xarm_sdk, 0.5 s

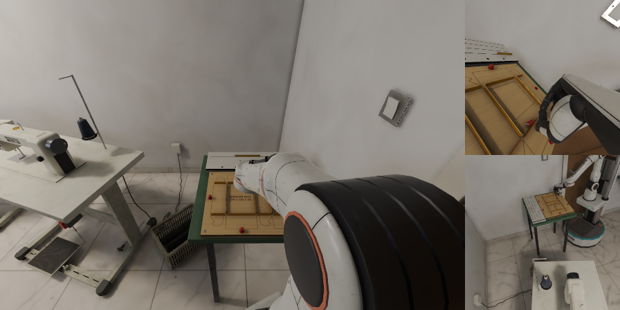R 400 -267 873, 0 -20 -98, -3 -98 20, 0, tips 24 58 154, 26 76 156, 9 63 96, -14 58 86, -30 57 78. Base. Head -23 36. Camera 21 122 1473, 75 -32 -59, -39 -92 0
arm.set_servo_cartesian([400.2, -267.1, 873.5, 168.6, -0.7, -1.9])
arm.set_gripper_position(0)
arm.move_thumb(24.2, 58.0, 154.0)
arm.move_index(26.3, 76.1, 156.4)
arm.move_middle(9.3, 62.7, 96.4)
arm.move_ring(-13.8, 58.2, 85.8)
arm.move_little(-30.4, 57.2, 77.7)
base.move(0.0, 0.0, 0.0)
head.move(-22.9, 35.9)

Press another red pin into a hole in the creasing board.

arm.set_servo_cartesian([398.8, -254.6, 872.0, 168.8, -0.4, -2.7])
arm.move_thumb(24.4, 59.3, 153.3)
arm.move_index(26.4, 74.7, 155.6)
arm.move_middle(9.2, 62.7, 96.4)
arm.move_ring(-13.9, 58.5, 85.7)
arm.move_little(-29.9, 57.2, 77.5)
base.move(-0.1, 0.0, 0.0)
